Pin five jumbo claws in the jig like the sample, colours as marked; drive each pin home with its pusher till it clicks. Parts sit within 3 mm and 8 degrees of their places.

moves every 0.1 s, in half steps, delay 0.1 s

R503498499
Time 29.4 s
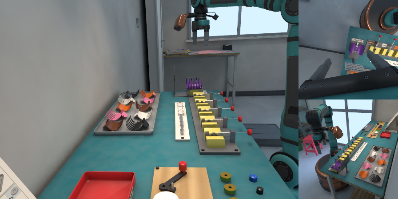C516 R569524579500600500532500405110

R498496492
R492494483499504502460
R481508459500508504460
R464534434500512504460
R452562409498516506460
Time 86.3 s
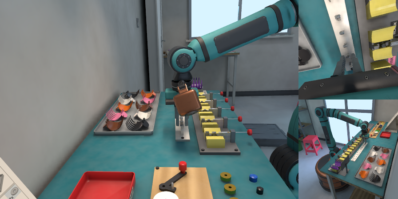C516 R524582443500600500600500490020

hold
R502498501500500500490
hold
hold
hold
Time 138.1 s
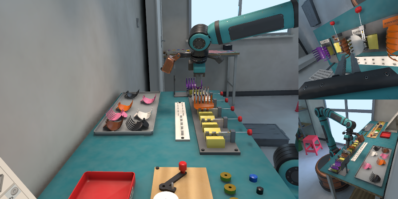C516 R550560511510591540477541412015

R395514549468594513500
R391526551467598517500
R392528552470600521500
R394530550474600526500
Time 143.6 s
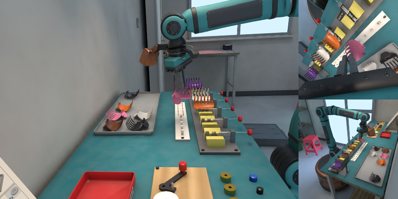C516 R531554463516596521443527422008

R560510370515440491500
R558510373516442494500
R555512383515448495500
R549516396512454496500
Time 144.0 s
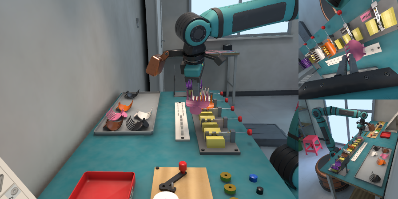C516 R541555442511593535473537411008

R537520421509466497500
R525522447507476497500
R514518471
hold
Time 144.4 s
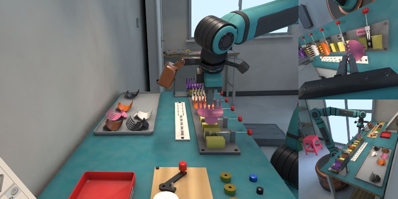C516 R546558430506590542490543410008

hold
R503500499
hold
hold
hold
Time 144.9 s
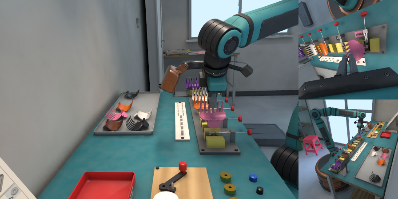C516 R546559429505590543492543410008

hold
R501498503
hold
hold
R502500501
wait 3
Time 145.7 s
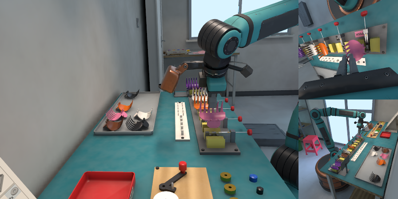C516 R546560429505590543492543410008

R501506498
R501514498502498501500
R502530497
R502540497
R502544497
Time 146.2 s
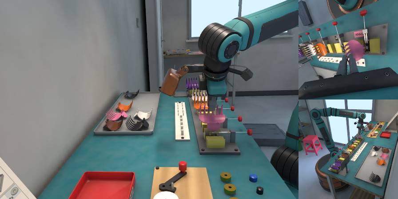C516 R546563429505590543492544410008

R502540497
R501528498
R503518499
hold
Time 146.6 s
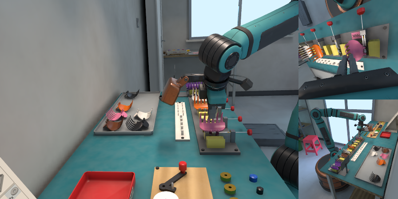C516 R546569428505590543492544410008

hold
hold
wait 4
R502498501500500500510
R502498501500500500507
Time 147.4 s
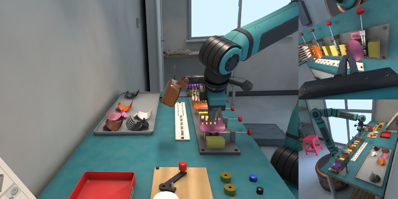C516 R546569428504590543492544410008

hold
R501490498
R500476496
R496448495500504500500
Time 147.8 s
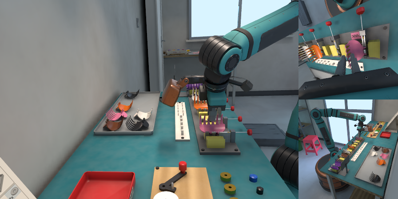C516 R546569428505590543492544410015

R487420499497510501500
R456424512494530501500
R421448530488554504500
R391482544487572506500
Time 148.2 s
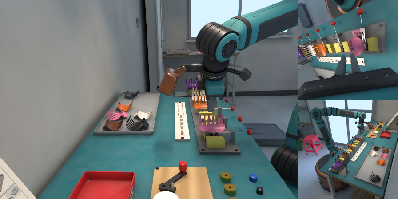C516 R543558428508591541484542411015

R375506553486582507504
R371520555486586510500
R371528555488588511500
R371530555489588514500
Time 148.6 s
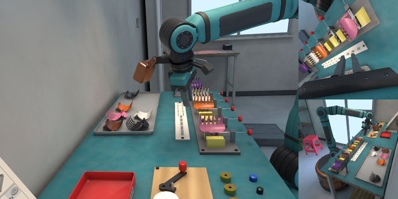C516 R523559436519594527445533423019

R371532555490586515500
R371532555494586517500
R370532554495586518500
R373532553498584518500
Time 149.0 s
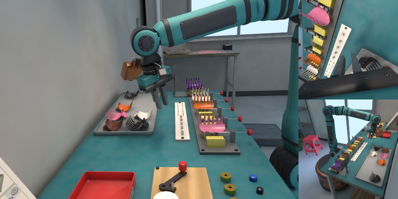C516 R503564445521597512413524457019

R376532551498582518500
R389532547499574516500
R406532539500564514500
R431530529502546511500
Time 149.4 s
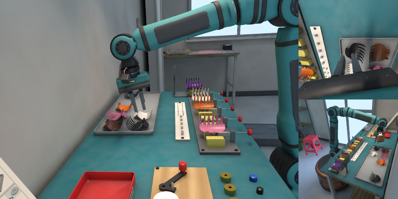C516 R483570453515599502401515499019

R455526518502530508500
R477518509
R491508503501508503500
hold
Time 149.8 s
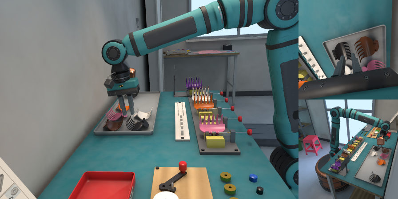C516 R475574456512599501402511516019

R501500498
hold
hold
hold
hold
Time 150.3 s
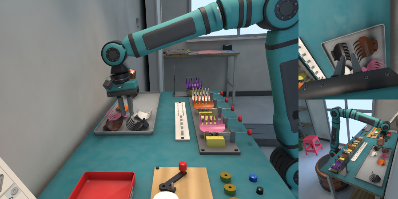C516 R475575456511599501402511517019

hold
R504496498
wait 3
R504514498500498500500
R504530498
R506540499
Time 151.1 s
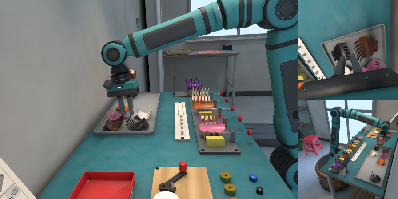C516 R475576456511599501402511517019

R506540499
R506528499
R504516500
hold
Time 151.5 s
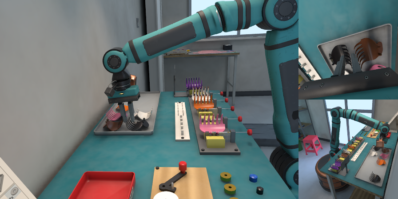C516 R476582456511599501402511516019

R503502499
hold
hold
hold
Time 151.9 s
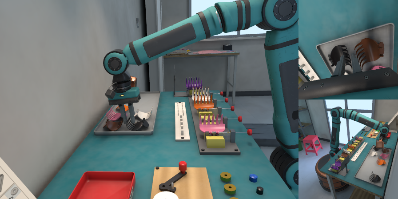C516 R476583456511599501402511516019

R503496499500500500481
hold
hold
hold
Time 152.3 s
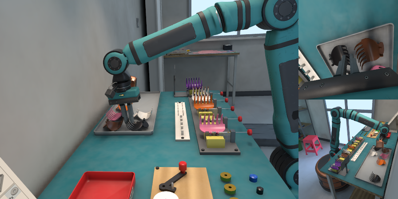C516 R476582456512599501402511516010

R501500498
R501488498
R504468498
R509434497501496503500
R519404493501488506500
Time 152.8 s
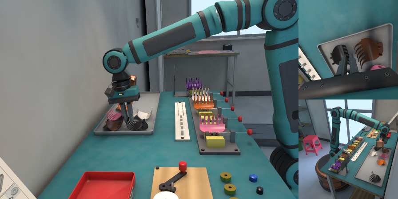C516 R476580456512599501402512516009

R548390486500470512500
R580396476500450519500
R610420466499432523500
R628442461497420527500
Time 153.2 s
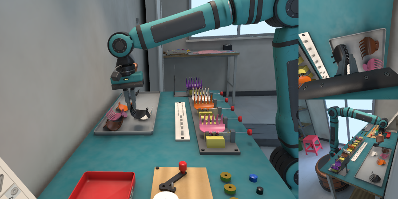C516 R484564454505600502400505499008

R636464459491414528500
R639480459487412527500
R640488457484412525500
R640492457482410524500
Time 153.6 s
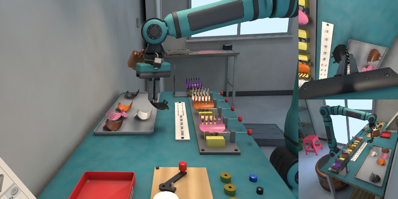C516 R505558447490599497412490453008

R639492459479410522500
R639492459475410520500
R638492461475412517500
R633492460472414513500
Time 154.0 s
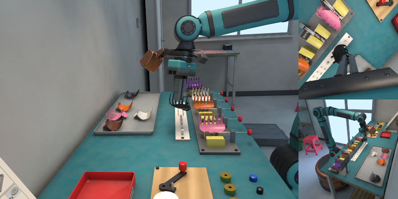C516 R527557440484596479447474420008

R618496465475424510500
R599502469478436505500
R571510479484456502500
R544514488490472501500
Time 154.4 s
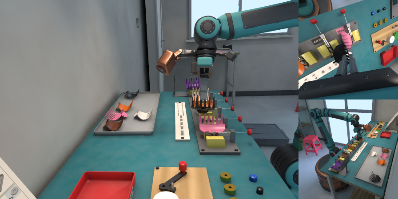C516 R545557434491592461484461410008

R522512495
hold
hold
hold
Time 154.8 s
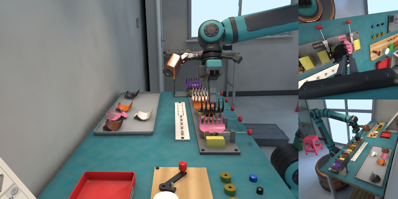C516 R549559433495591458492458410008

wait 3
R499498502
hold
hold
R501498503
hold
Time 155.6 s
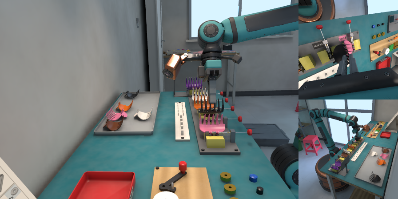C516 R548559433495591458492458410008

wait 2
R502506501498500499500
R503516502
R502532504
R504542505
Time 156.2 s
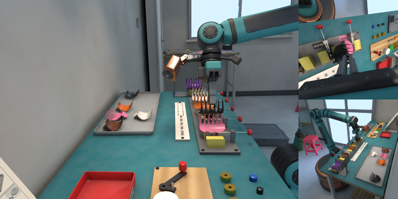C516 R548562434495590457492457410008

R502544504
R502540504
R501528503
R501518503
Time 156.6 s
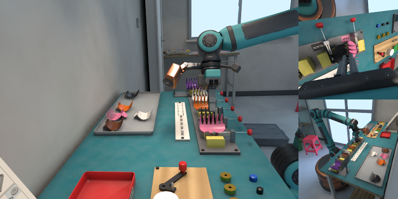C516 R548568434495590457492457410008

hold
hold
hold
hold
R502498501499500502510
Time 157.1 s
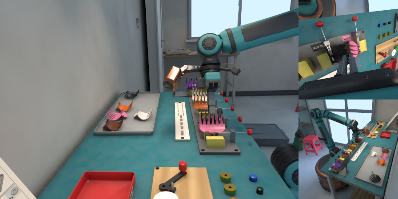C516 R548570434495590457492457410008

R502498501499500502507
hold
hold
R503490502
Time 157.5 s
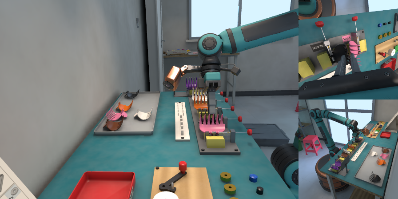C516 R548570434495590457492456410015

R503476507
R484466514500510500504
R451466523501528498500
R413478532501548498500
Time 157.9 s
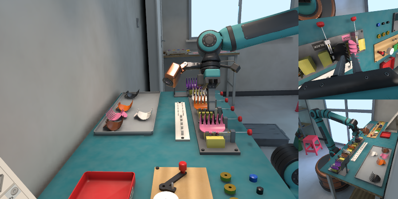C516 R546566436493590457487457411019

R382494538501566498500
R363508542499576497500
R355514544499582497500
R350516544501584498500
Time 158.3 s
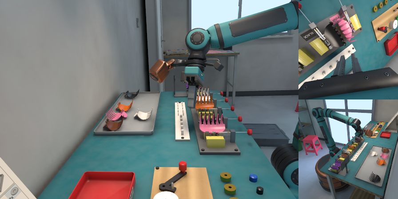C516 R526566442479590463454457422019

R349516545501584498500
R349516542500584500500
R347514544500586500500
R350516544500586500500
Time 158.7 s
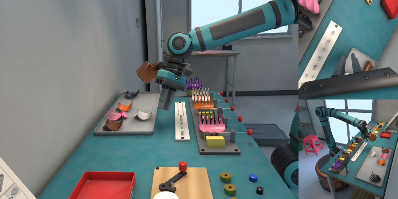C516 R502569450466591476423459451019

R350516544500584500500
R361516538500578500500
R377520535500568500500
R406520527499554502500
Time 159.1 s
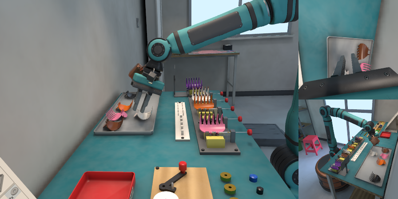C516 R480572456460591492409460488019

R436522518499536502500
R465516510499520502500
R485510505502510501500
hold
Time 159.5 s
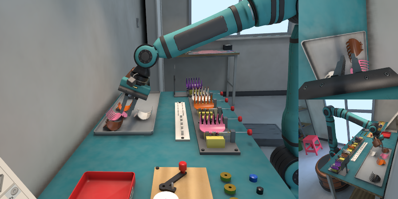C516 R471575459459591498409459503019

hold
R501498498500500500500
hold
hold
R494512498
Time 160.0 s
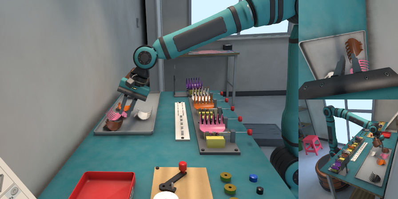C516 R471575459459591499409459503019

R488528497
R483538496
R485538497
R489526498
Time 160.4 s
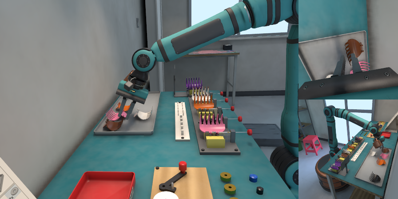C516 R469580459459591499409459503019

R494514498
R498504499
hold
hold
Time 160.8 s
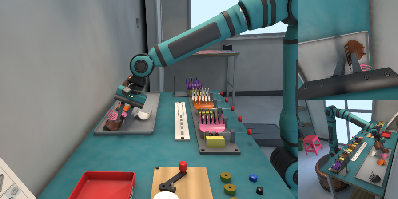C516 R468583459459591499409459503019

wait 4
R504496498
hold
hold
R503496499499500502481
hold
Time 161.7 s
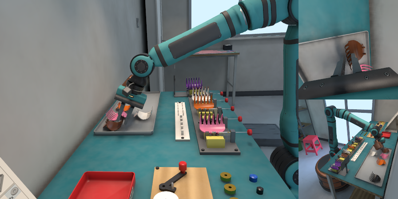C516 R468582458459591498409459503018

hold
R501498498500500500500
R503490499
R502474501
R510444507501496498500
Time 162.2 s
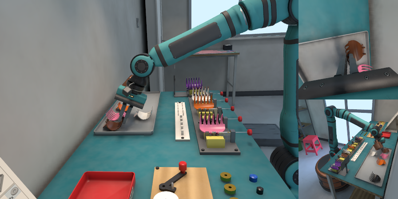C516 R468582458459591498409459504008

R519412515500492496500
R537388531501482491500
R557378551503472485500
R579386570503462481500
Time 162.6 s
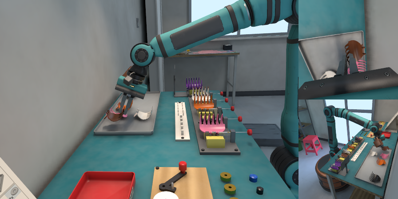C516 R471569461462592496408462498008

R598402585505454474500
R608422594506448473500
R616440601510446470500
R621454604512444470500
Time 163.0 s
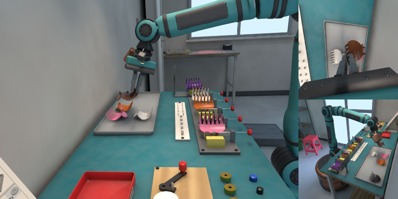C516 R486554475476597491407474474008

R622466605515442469500
R623476608517442470500
R625484609520440473500
R626488610524440475500
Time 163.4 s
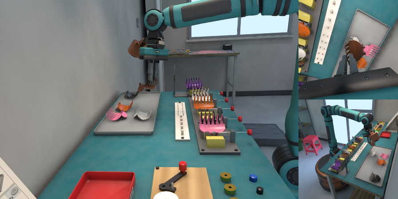C516 R505549491494600493417491445008

R626492610525440476500
R625494609527442477500
R625494609529442478500
R625496609531442482500
